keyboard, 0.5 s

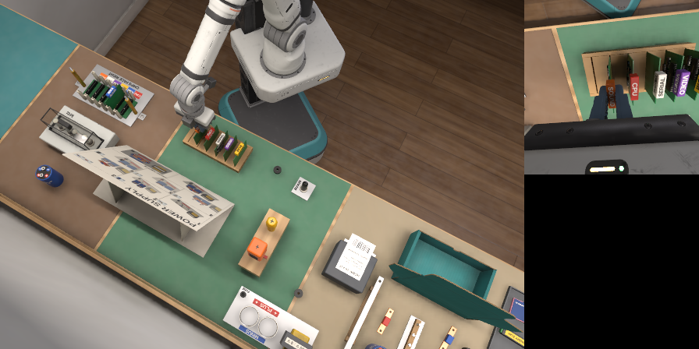R -198 1155 536, 0 100 -1, 87 -1 -49, 11. Base. Camera 2080, 0 95 31, 100 0 0

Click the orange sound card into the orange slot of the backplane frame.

> a19 r97 w10 x11
